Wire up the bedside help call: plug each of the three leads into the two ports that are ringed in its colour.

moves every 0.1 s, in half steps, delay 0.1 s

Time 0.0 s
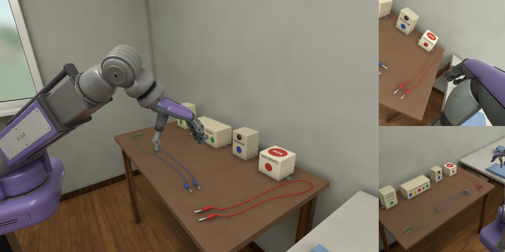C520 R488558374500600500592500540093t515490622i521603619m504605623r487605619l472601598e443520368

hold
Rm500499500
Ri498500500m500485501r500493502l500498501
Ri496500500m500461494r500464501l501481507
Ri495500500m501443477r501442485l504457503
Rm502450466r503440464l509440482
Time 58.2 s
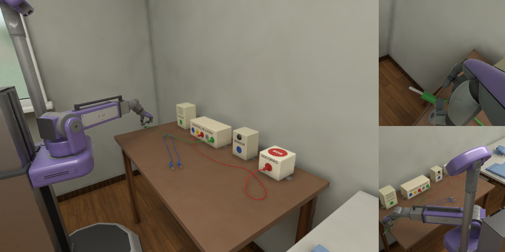C520 R412634628490599509568500573008t517529604i518568605m506536587r491531578l482532570e392583577

R492524500500496498500
R494524501
R498520500
R500514500
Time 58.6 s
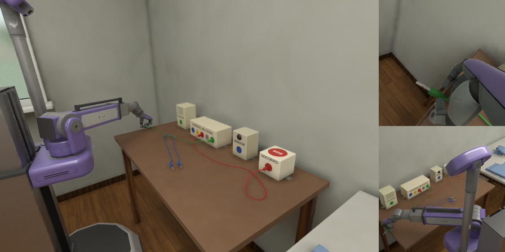C520 R410639629491599508566500575008t517529604i518568605m506536587r491531578l482532570e391587578

R500508498
hold
Ri499501500
Rt500503501i500498500
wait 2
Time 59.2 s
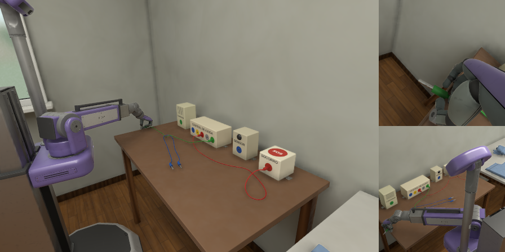C520 R410641629491599508566500575006t517531604i518567605m506536587r491531578l482532570e391588578

Rt500502500i500497499
hold
Rt500502500
Ri500498500
Rt500502501
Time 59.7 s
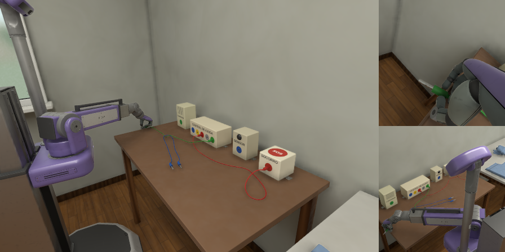C520 R410641629491599508566500575001t517534603i518564604m506536587r491531578l482532570e390588578

Rt500502501i500498500
Rt500502501i500498500
Rt500502500i500497499
Rt500498500i500501500
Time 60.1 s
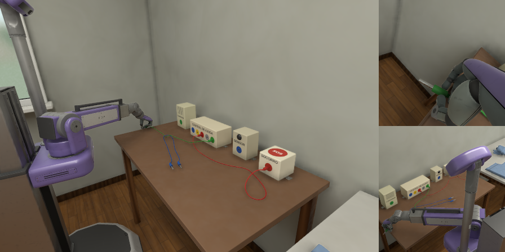C520 R410641629491599508566500575000t517536604i518562604m506536587r491531578l482532570e390588578

Rt501504497i501495497m500500498r500500498l501500499
Rt502511494i503488493m500498496r500499496l501499496
Rt502516491i504484490m500498496
Rm500498496r500499496l501499496
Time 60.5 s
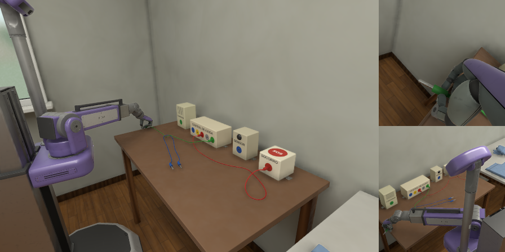C520 R410641629491599508566500575000t518537603i520560603m506535584r491531576l482532567e391588578

R500494498t502517490i503485491m500498496r500499496l501500496
R500488498m500499496r500499496l501500496
R500478498m500499496r500499496l501500496
R500472498t502517488m500499496r500499496l501500496
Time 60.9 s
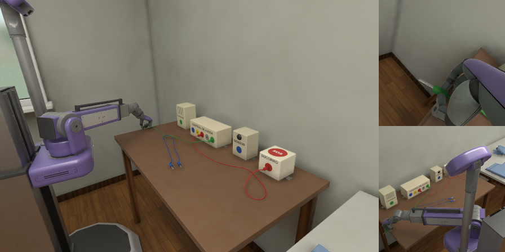C520 R410640629491599508566500575000t518537604i519559603m507533579r492529572l483531562e390587578

R500472500m500499496r500499496l501500496
R502480500m500499496r500499496l500500497
R502488498m500499496r500500496
hold
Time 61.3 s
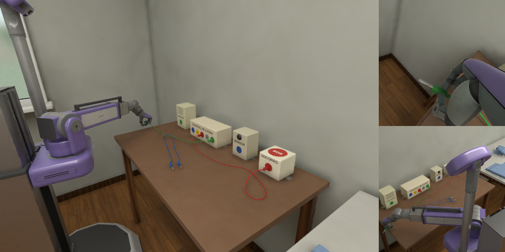C520 R410635629491599508566500575000t518538604i519559603m507532574r492528567l483531558e391583578

R500498498m500500497r500500497
hold
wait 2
R502490498500504502500
R504482497502512502500
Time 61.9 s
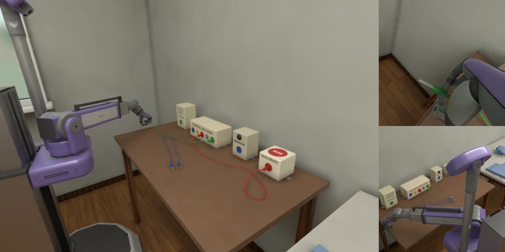C520 R410635629491599508567500575000t518538604i519559603m507532571r492528565l483531557e391583578

R513476491502528502500
R524474485502540502500
R537476480505550503500
R550480476505558503500
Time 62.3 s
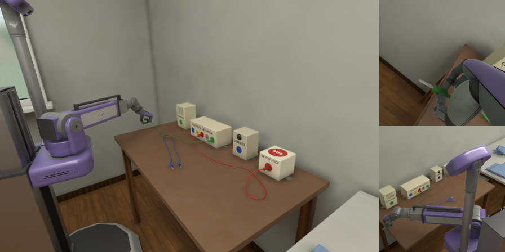C520 R415630626491599513583500556000t518538604i519559603m507532571r492528565l483531557e389579578

R558486472504560501500
R563490471504560501500
R567492470506560499500
R567492470506560499500
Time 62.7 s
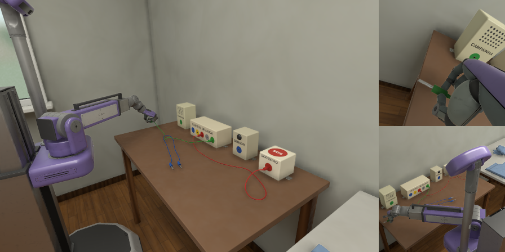C520 R427628621497598519599500517000t518538604i519559603m507532571r492528565l483531557e393578579

R565492470504558499500t502517487i503486492m500501499r500501498
R563494471504558499500
R563498471504560497500
R562500471505560497500
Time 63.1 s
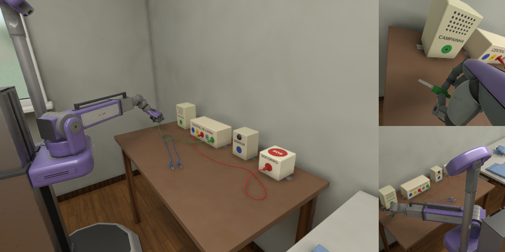C520 R440627615506597522597499476000t518538604i519559603m507533570r492529564l483531557e400578584

R560504474505560497500
R558506476504560497500
R556510483504558497500
R553510489503554495500
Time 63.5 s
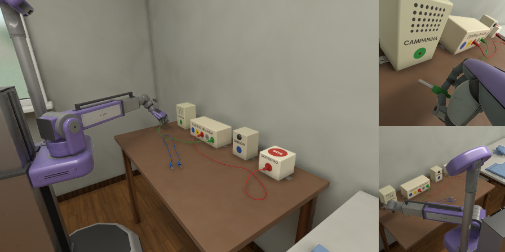C520 R452628611517596521579500439000t518538604i519559603m507533570r492529564l483531557e409580591

R546510495501546496500
R539510500502538498500
R529508502502528498500
R519506504500518498500
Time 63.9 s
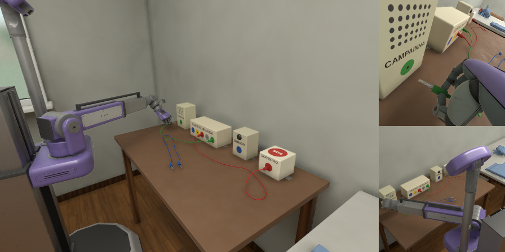C520 R461631610524596517559499419000t518538604i519559603m507533570r492529564l483531557e418582600

R511502504500510498500
R507500503
hold
hold
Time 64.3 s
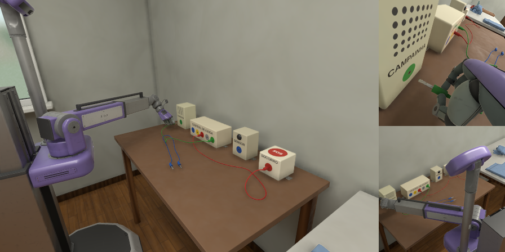C520 R463631611526595515555498417000t518538604i519559603m507533570r492529564l483531557e420583602

hold
R504498499
R508500500
R513500502502502500500
R517498503
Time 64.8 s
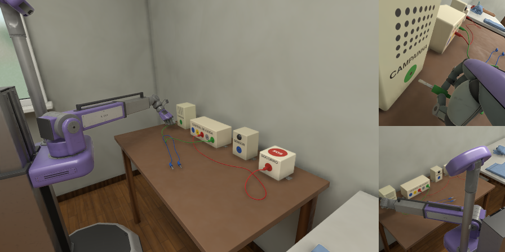C520 R464631612526595516555499417000t518538604i519559603m507533570r492529564l483531557e421583603

R515496503502502500500
R513498502
R509498502
R511498504
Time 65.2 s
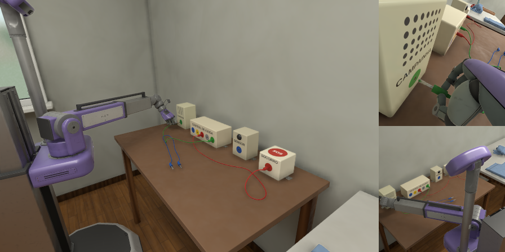C520 R467631612526595516554499416000t518538604i519559603m507533570r492529564l483531557e424583604

R511498506
R514498507t503517486i503486492
R514498507
R514498507
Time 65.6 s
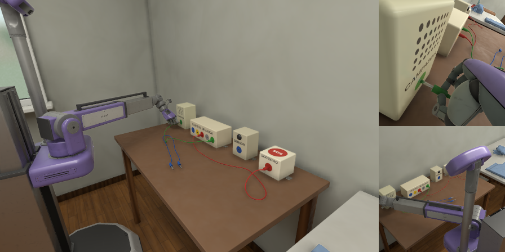C520 R470631614526595516554499416000t518538603i519559603m507533570r492529564l483531557e426583605

R514498509
R516498511
R519498513
R521500512
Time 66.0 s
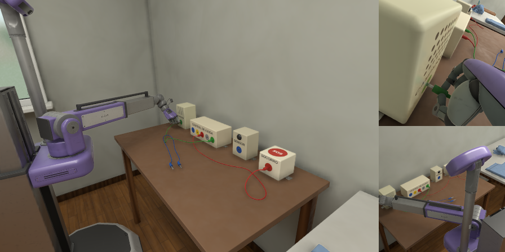C520 R472631616526595516554499416000t517538603i519560603m507533570r492529564l483531557e429583608

R521500512
R523500514t503516490i504484490
R519500513
R514502509
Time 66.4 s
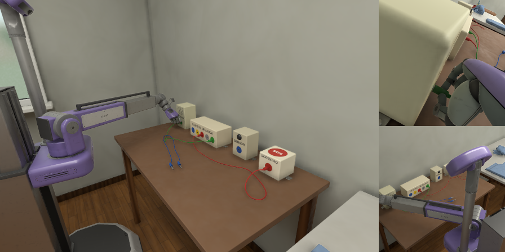C520 R475631618527595516554499416000t516538603i519560603m507533570r492529564l483531557e431583609

hold
R509502506
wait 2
R505502503
R502502498
R497500496
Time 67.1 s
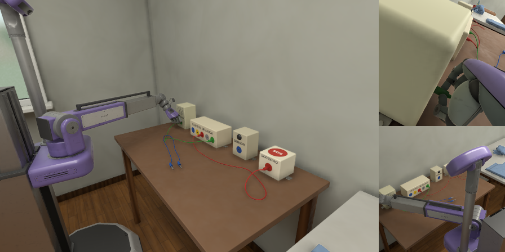C520 R475631617527595516554499416000t516538603i519559603m507533570r492529564l483531557e431583609

R497500495
hold
hold
hold
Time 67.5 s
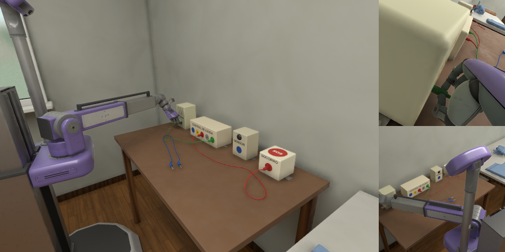C520 R475631617526595516554499416000t518537604i519559603m507533570r492529564l483531557e431583608

R500500498t501509495i502492496r500500499
R502500500t499500500i500499500r500500499
Rt500499500i500501500r499500500
R500500498r499500500
R500500498t501499500i500500499r500500499
Rt500498500i499501500r500500499
R497492496t499494500i499504501m500500501r500500501l500500501
R493480493t499493501i499506502m500502505r500500503l499501504
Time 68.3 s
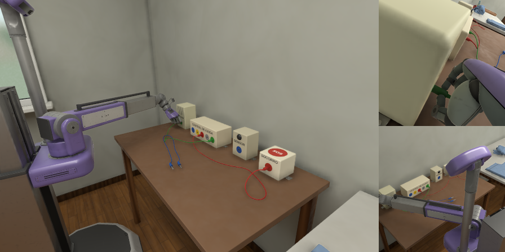C520 R475631617526595516554499416000t518534604i519562603m507533570r492529565l483531557e431583608

R481464486t500495500m500501510r500502509l500500506
R469454480t501499500i500502501m500502512l500500510
R460456471i500499500r499502508l500501507
R455464470t500501500i500499500m500502504r499501505l500501506
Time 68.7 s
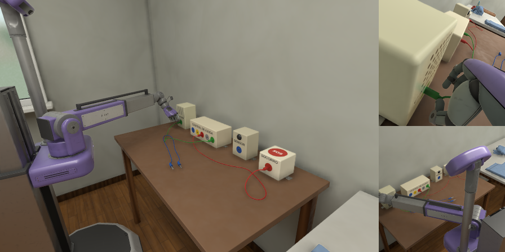C520 R470624614526595516554499416007t518529604i518567605m507534581r492530573l482531565e425576605

R458472472m499501503l500500504
R465480477m499501503l500500503
R478490484
R490494490m500501502
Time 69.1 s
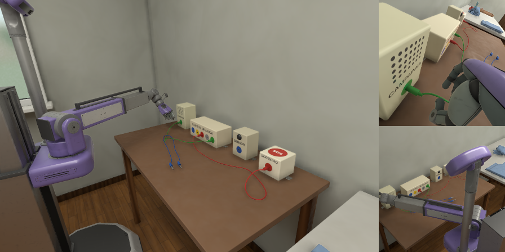C520 R462619610526595516554499416006t517530604i518566605m506536585r491531578l482532569e419573600

R497496495
hold
R500498498
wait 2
B499504500
